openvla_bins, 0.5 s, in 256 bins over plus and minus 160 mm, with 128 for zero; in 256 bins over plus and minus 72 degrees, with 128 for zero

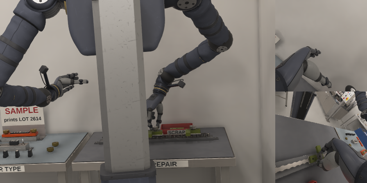R 70 144 1890, 7 98 17, -73 17 -66, 10, tips 14 29 124, 15 64 125, 7 43 66, -9 40 59, -21 40 53. L -235 -52 1882, 89 -19 42, 46 23 -86, 96, tips 15 12 123, 21 -106 124, 4 -106 125, -13 -107 122, -28 -104 102. Camera 527, -6 -98 -17

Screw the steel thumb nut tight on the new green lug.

128 128 128 134 214 143 0 128 127 129 128 129 128 128 129 127 127 129 128 128 129 127 128 128 128 128 128 128 255 128 128 128 128 128 128 128 128 128 128 128 128 128 128 128
